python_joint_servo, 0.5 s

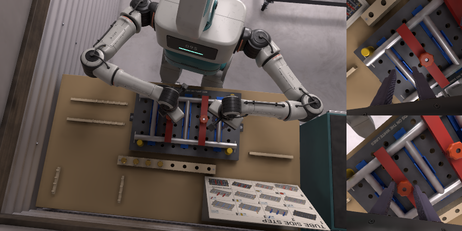R joints 104 17 -93 103 -77 88 -61, 387 -14 927, 0 0 -100, 55 84 0, 47. L joints 94 52 -75 124 102 -103 -125, 357 200 950, 0 0 -100, -32 -95 0, 41. Torso joints 294. Base. Camera 659 95 2110, -23 -8 -97, -30 95 -1
right.servo_j([1.812, 0.293, -1.618, 1.795, -1.341, 1.542, -1.070])
right.gripper.move(0.047)
left.servo_j([1.632, 0.905, -1.314, 2.158, 1.778, -1.804, -2.190])
left.gripper.move(0.041)
torso.move(0.294)
base.move(0.000, 0.000, 0.000)

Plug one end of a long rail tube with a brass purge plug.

right.servo_j([1.752, 0.291, -1.550, 1.794, -1.388, 1.605, -2.181])
left.servo_j([1.634, 0.904, -1.313, 2.157, 1.779, -1.806, -2.189])
